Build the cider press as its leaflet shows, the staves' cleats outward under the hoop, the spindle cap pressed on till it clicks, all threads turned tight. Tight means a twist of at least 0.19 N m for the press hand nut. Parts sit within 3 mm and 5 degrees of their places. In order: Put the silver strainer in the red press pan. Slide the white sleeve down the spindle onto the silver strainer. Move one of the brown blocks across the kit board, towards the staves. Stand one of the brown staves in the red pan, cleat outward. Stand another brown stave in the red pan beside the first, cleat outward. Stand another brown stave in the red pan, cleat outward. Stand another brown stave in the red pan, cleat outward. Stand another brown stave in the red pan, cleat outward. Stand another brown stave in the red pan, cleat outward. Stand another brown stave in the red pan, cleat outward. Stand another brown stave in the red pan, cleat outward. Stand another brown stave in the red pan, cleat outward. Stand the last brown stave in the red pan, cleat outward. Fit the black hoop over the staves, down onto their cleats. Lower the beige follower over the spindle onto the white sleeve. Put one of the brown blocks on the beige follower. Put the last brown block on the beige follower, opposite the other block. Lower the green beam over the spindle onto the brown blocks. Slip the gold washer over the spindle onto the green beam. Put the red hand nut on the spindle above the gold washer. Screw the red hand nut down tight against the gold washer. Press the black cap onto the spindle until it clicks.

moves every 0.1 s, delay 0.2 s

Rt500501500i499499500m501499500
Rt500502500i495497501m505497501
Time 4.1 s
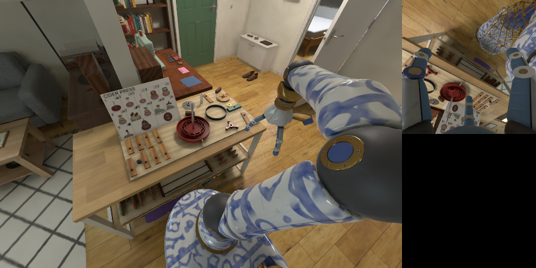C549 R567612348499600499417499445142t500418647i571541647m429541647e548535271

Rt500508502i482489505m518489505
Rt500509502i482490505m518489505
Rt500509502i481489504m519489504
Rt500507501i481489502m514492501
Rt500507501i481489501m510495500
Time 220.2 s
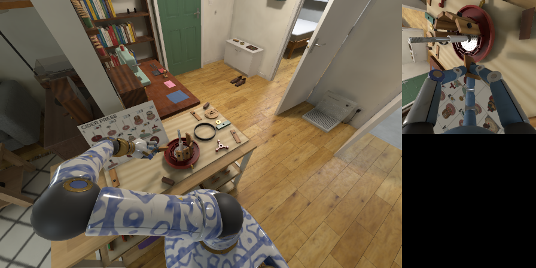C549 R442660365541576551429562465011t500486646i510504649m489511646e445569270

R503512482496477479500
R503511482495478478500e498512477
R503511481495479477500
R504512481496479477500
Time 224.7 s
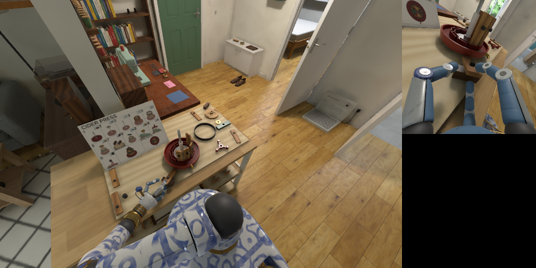C549 R450695336545519587587510452041t500468646i521511648m474517646e440614242

hold
hold
hold
hold
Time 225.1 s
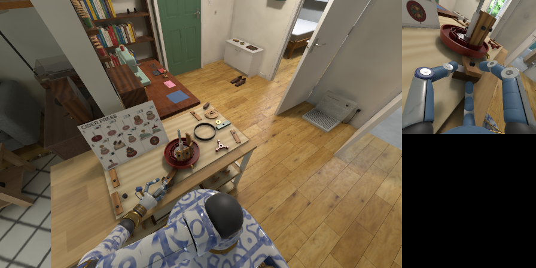C549 R450695336545519587587510452048t500468647i528516647m472517647e440614242

R497495490t500492495i506504495m494503494e504496492
R493491480t500496491i501501488m498500488
R492489476498499499500t500502488i499499487m501499487
R493490480496498496500t500509491i494497492m506497492
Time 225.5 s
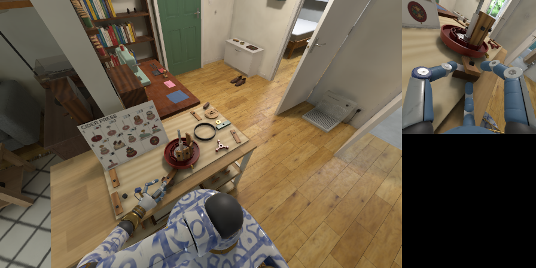C549 R448693331545519587587510453054t500463642i530517641m470517641e441612240

R497493489493497492500i493496496m507496496
R502497497489494488500i498499499m502499499
R505501504485491484500t500503499i497498499m503498499
R507502507483489482500t500497503i497498499m503498499e499482507
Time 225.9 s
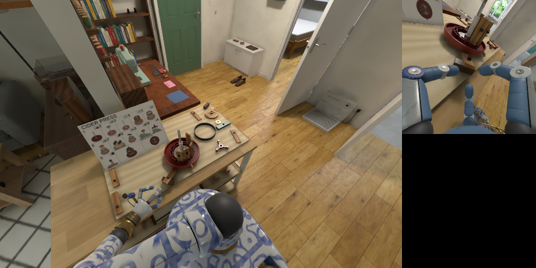C549 R447690326543524587590496457039t500472633i523514633m477514633e442604239

R507502508483488481500t500499501i491494495m510494495
R507501508484488482500t500502499i499500500m501500500
R506501507487490486500t500504498m498501501
R504501504491493491500
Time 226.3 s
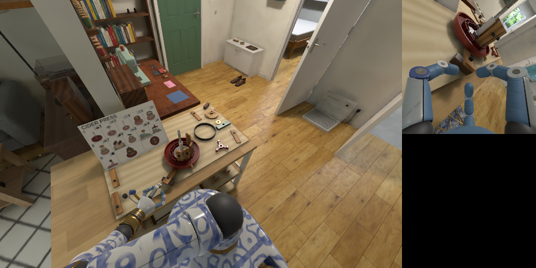C549 R449692329537533587591466475031t500471634i518510630m482510630e442599242

R502500501496496496500i502501501
R501499501499498499500
R500500501
hold
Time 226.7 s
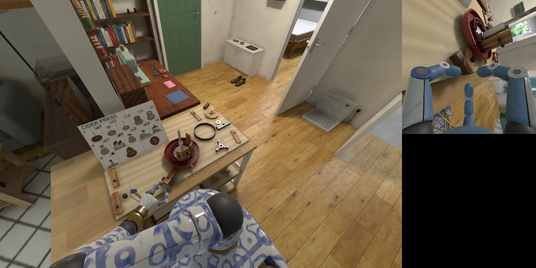C549 R451692330533538586588454487034t500475633i521513632m479512632e442594244

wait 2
Rt500509501i495497502m505497502
hold
Ri495497502m505497502
Rt500503501i495497502m505497502
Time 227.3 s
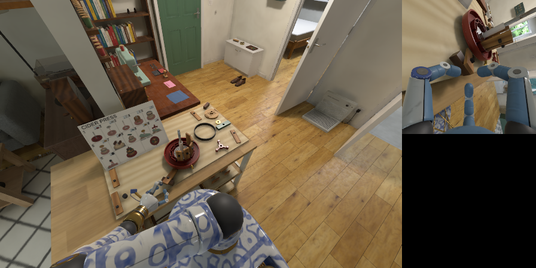C549 R451692331533539586588454487028t500480634i520512634m480511634e442594244

Rt500501501
Rt500500501i498499502m502499502
Rt500499501i501500503m500500503
Rt500499501i502501503m499501503
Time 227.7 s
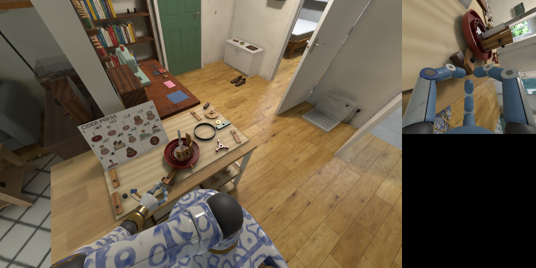C549 R451692331533539586588454487017t500484635i514508636m486508636e442594244

Rt500499501i502501503m498501503
Rt500500501i502501503m497502503
Rt500500501i502501503m497502503
Rt500500501i503501503m497502503
Ri503502503m497501503
R503503505t500499502i503502503m497501503
R505507510501500499500t500498503i503502503m497502503
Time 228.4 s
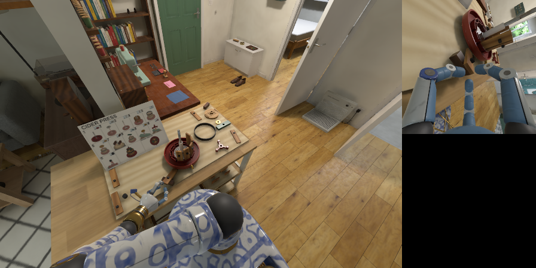C549 R451692331533539586588454487024t500483637i519511643m481511643e442594244

R506508513t500495505
R505506512t500492507
R503503508t500493506i501500501m499500501
R501501503
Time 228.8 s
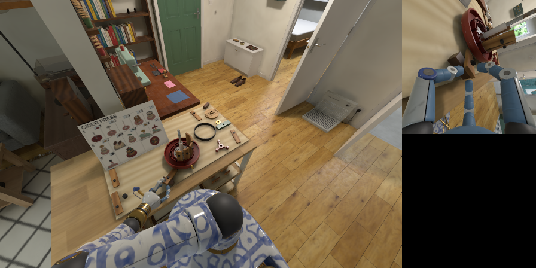C549 R452695335533537587587453487032t500480642i522513646m478513646e440598245

hold
hold
Rt500510501i494497501m506497501
hold
Rt500508500i494497501m507496500
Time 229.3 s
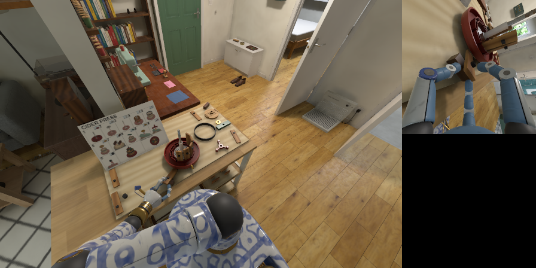C549 R453696336533537587587453487034t500476647i522513647m478512647e440599246

Ri494497501m506497499
Ri494497500
Ri493496499
Rt500501500i492495498
